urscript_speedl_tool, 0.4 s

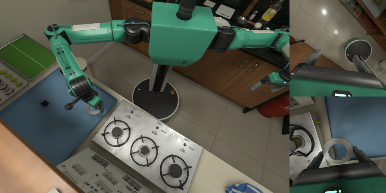R -232 685 287, -1 100 0, -85 -1 52, 99. L 712 587 375, 0 100 0, -100 0 6, 110. Base. Camera 833, 6 89 46, 100 -7 0

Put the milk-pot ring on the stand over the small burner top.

speedl(in_tool([0.026, -0.216, -0.047, -0.01, 0.00, 0.00]), a=5) # right
rq_move(48) # right
speedl(in_tool([0.000, -0.001, 0.000, 0.00, 0.00, 0.00]), a=5) # left
rq_move(0) # left
set_base([0.000, 0.000, 0.000])
